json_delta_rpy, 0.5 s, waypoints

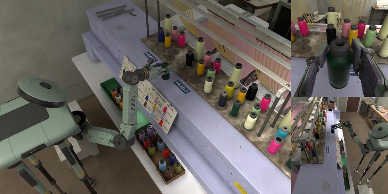R 791 -153 612, 96 10 -25, 10 -100 0, 45. Base. Camera 188 -1024 1561, 31 59 -75, 85 -53 -7

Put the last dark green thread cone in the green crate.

{"arm": {"position": {"x": -110.2, "y": 100.9, "z": -76.4}, "rotation": {"roll": -0.1, "pitch": 0.4, "yaw": 27.1}, "grip": 0.17}, "base": {"forward": 0.0, "left": 0.1, "turn_left": 0.0}}
